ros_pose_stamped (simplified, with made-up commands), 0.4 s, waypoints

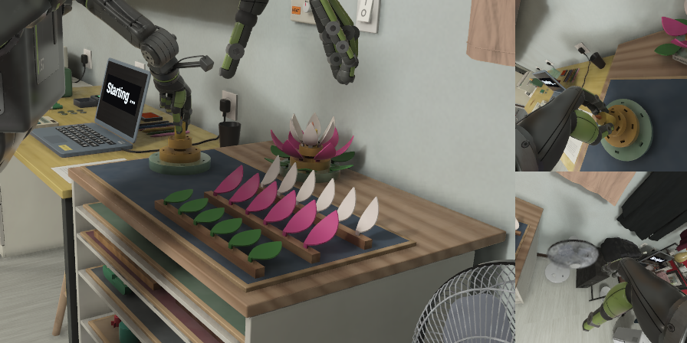R 422 -379 387, 0 -1 -100, 100 0 0, 96, tips 15 -12 123, 21 106 124, 4 106 125, -13 107 122, -28 104 102. L 285 516 108, -2 1 -100, -27 -96 0, 17, tips 23 -28 124, 25 -61 126, 6 -58 125, -10 -43 56, -22 -41 51. Base. Camera 334 -1085 493, 9 95 -29, 100 -8 4
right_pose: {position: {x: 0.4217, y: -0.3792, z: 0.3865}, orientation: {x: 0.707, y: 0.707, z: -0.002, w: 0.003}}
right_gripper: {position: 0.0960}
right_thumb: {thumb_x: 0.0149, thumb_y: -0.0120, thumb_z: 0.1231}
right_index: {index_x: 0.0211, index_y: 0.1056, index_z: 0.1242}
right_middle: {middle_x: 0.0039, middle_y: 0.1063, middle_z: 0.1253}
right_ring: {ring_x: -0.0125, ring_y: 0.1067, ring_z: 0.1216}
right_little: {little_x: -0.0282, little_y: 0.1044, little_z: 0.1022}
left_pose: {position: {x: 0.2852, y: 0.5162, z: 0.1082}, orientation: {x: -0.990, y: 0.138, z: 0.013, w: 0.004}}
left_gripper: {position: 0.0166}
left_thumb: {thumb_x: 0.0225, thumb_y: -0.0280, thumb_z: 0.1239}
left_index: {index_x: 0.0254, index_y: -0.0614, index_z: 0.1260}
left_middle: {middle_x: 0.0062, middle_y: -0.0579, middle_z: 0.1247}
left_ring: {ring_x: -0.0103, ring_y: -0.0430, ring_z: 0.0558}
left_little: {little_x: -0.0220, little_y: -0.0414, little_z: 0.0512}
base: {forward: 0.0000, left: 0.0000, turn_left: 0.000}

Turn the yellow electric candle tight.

right_pose: {position: {x: 0.4215, y: -0.3791, z: 0.3865}, orientation: {x: 0.707, y: 0.707, z: -0.002, w: 0.004}}
left_pose: {position: {x: 0.2850, y: 0.5168, z: 0.1083}, orientation: {x: -0.990, y: 0.143, z: 0.011, w: 0.003}}
left_gripper: {position: 0.0276}
left_thumb: {thumb_x: 0.0217, thumb_y: -0.0225, thumb_z: 0.1244}
left_index: {index_x: 0.0254, index_y: -0.0684, index_z: 0.1262}
left_middle: {middle_x: 0.0061, middle_y: -0.0657, middle_z: 0.1249}
left_ring: {ring_x: -0.0105, ring_y: -0.0432, ring_z: 0.0555}
left_little: {little_x: -0.0215, little_y: -0.0415, little_z: 0.0513}
base: {forward: -0.0001, left: 0.0000, turn_left: 0.000}
